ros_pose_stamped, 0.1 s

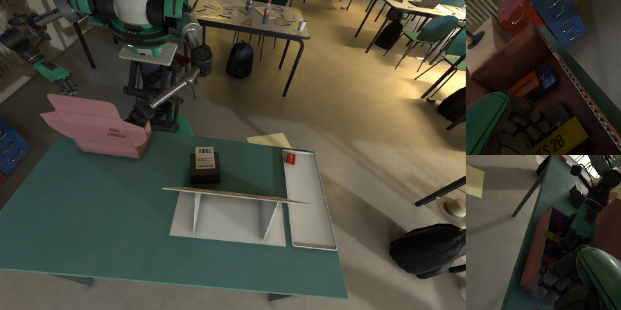R 456 -172 940, 0 -1 -100, 17 98 0, 10, tips 15 34 125, 21 60 125, 4 59 125, -12 61 121, -28 62 109. L 561 88 809, 0 0 -100, -2 100 0, 44, tips 15 -17 125, 21 -76 126, 4 -76 125, -12 -76 122, -27 -78 110. Base. Camera 1168 501 1557, -62 5 -78, -8 99 13
right_pose: {position: {x: 0.4564, y: -0.1719, z: 0.9404}, orientation: {x: 0.087, y: 0.996, z: -0.002, w: 0.003}}
right_gripper: {position: 0.0100}
right_thumb: {thumb_x: 0.0153, thumb_y: 0.0345, thumb_z: 0.1247}
right_index: {index_x: 0.0212, index_y: 0.0598, index_z: 0.1251}
right_middle: {middle_x: 0.0038, middle_y: 0.0592, middle_z: 0.1250}
right_ring: {ring_x: -0.0121, ring_y: 0.0606, ring_z: 0.1215}
right_little: {little_x: -0.0275, little_y: 0.0621, little_z: 0.1094}
left_pose: {position: {x: 0.5610, y: 0.0878, z: 0.8091}, orientation: {x: 0.008, y: -1.000, z: -0.001, w: 0.000}}
left_gripper: {position: 0.0436}
left_thumb: {thumb_x: 0.0152, thumb_y: -0.0172, thumb_z: 0.1247}
left_index: {index_x: 0.0210, index_y: -0.0759, index_z: 0.1256}
left_middle: {middle_x: 0.0039, middle_y: -0.0756, middle_z: 0.1252}
left_ring: {ring_x: -0.0124, ring_y: -0.0762, ring_z: 0.1219}
left_little: {little_x: -0.0272, little_y: -0.0784, little_z: 0.1095}
base: {forward: 0.0000, left: 0.0000, turn_left: 0.000}

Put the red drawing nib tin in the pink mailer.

right_gripper: {position: 0.0098}
right_thumb: {thumb_x: 0.0154, thumb_y: 0.0345, thumb_z: 0.1248}
right_index: {index_x: 0.0213, index_y: 0.0599, index_z: 0.1251}
right_middle: {middle_x: 0.0038, middle_y: 0.0591, middle_z: 0.1250}
right_little: {little_x: -0.0278, little_y: 0.0629, little_z: 0.1094}
left_pose: {position: {x: 0.5599, y: 0.0879, z: 0.8257}, orientation: {x: 0.008, y: -1.000, z: -0.001, w: 0.000}}
left_gripper: {position: 0.0437}
left_thumb: {thumb_x: 0.0154, thumb_y: -0.0169, thumb_z: 0.1247}
left_index: {index_x: 0.0210, index_y: -0.0752, index_z: 0.1256}
left_middle: {middle_x: 0.0040, middle_y: -0.0757, middle_z: 0.1251}
left_ring: {ring_x: -0.0124, ring_y: -0.0763, ring_z: 0.1219}
left_little: {little_x: -0.0272, little_y: -0.0782, little_z: 0.1093}
